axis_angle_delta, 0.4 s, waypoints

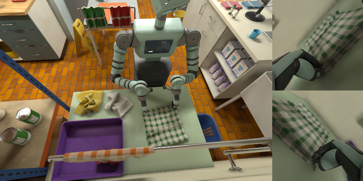R 472 -117 852, 7 1 -100, 99 10 7, 0, tips 12 37 103, 20 44 104, 4 46 104. L 444 102 851, 6 1 -100, -99 -10 -6, 0, tips 14 -38 101, 16 -50 104, 3 -49 104. Base. Camera 790 -212 1716, -50 5 -86, 8 100 1

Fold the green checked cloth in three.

right position: 0.3 0.1 0.6; thumb: 0.4 2.2 -1.2; index: -0.4 -1.4 -0.7; middle: 0.0 -0.7 -0.3
left position: 0.2 0.1 0.6; rotation: -0.11 0.99 0.07 0.1; gripper: 0.1; thumb: 0.2 -1.7 -0.9; index: 0.0 1.6 -0.7; middle: 0.0 0.6 -0.3
base: 0.0 0.0 0.0
